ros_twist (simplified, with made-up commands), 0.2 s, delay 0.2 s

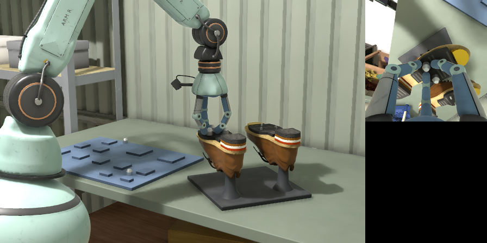R 367 -206 955, 0 0 -100, 99 -12 0, 24, tips 0 -20 146, 17 10 147, -17 10 146. Base. Camera -780 -982 1295, 78 59 -23, 60 -80 -1

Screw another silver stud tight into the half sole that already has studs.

twist: {linear: {x: 0.002, y: 0.000, z: 0.000}, angular: {x: 0.00, y: 0.00, z: 2.09}}
gripper: {position: 0.023}
thumb: {thumb_x: 0.000, thumb_y: 0.000, thumb_z: 0.000}
index: {index_x: 0.000, index_y: 0.000, index_z: 0.000}
middle: {middle_x: 0.000, middle_y: 0.000, middle_z: 0.000}
cmd_vel: {linear: {x: 0.000, y: 0.000}, angular: {z: 0.00}}
